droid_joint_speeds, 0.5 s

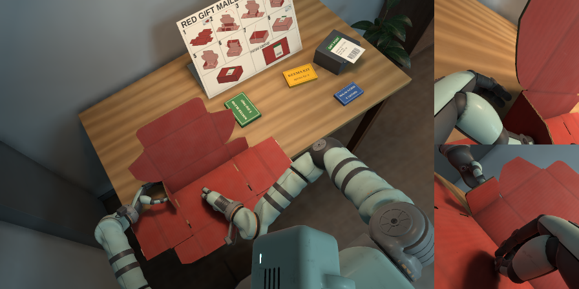R joints 64 27 -95 107 4 -96 133, 463 38 793, 57 18 -80, 77 24 60, 0, tips 14 37 101, 18 48 105, 4 47 105. L joints 33 22 1 70 113 -86 47, 547 141 829, -31 -94 -17, -91 24 34, 53, tips 13 -5 104, 18 -71 105, 3 -71 105. Torso joints 216. Base. Camera 135 57 1811, 42 -13 -90, -52 -85 -12

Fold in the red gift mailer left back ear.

[0.00, 0.00, 0.00, 0.00, 0.00, 0.00, 0.00, 0.52, 0.000, 0.000, 0.000, 0.000, 0.000, 0.000, 0.000, 0.000, 0.000, -0.10, -0.06, -0.02, 0.21, -0.16, 0.15, 0.01, 1.00, 0.003, -0.077, -0.016, -0.002, 0.048, -0.008, 0.000, 0.026, -0.004, 0.000, 0.000, 0.000, 0.000]
